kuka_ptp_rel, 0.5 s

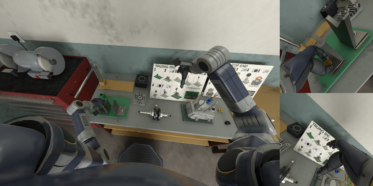R joints 45 66 -62 109 44 -98 43, 510 -186 329, 0 0 -100, 100 0 0, 96, tips 15 -12 123, 21 106 124, 4 106 125, -13 107 122, -28 104 102. L joints 59 1 -18 95 33 -76 -62, 398 344 40, 0 0 -100, -95 32 0, 19, tips 23 -30 124, 22 -66 125, 5 -63 125, -10 -43 56, -22 -42 51. Torso joints 660. Base. Camera 105 9 730, 56 6 -82, 11 -99 0

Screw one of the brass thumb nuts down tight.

R: PTP_REL {A1 -0.15, A2 0.05, A3 -0.03, A4 -0.12, A5 -0.04, A6 0.00, A7 0.06}
L: PTP_REL {A1 -0.13, A2 2.77, A3 0.27, A4 -2.87, A5 2.78, A6 -3.82, A7 -5.75}
L: GRIP(22.4)
L: SET_thumb({thumb_x 13.0, thumb_y 34.8, thumb_z 14.9})
L: SET_index({index_x 2.2, index_y -24.3, index_z 7.4})
L: SET_middle({middle_x -1.4, middle_y -15.1, middle_z 5.9})
SET_base({forward 0.1, left -0.1, turn_left -0.05})
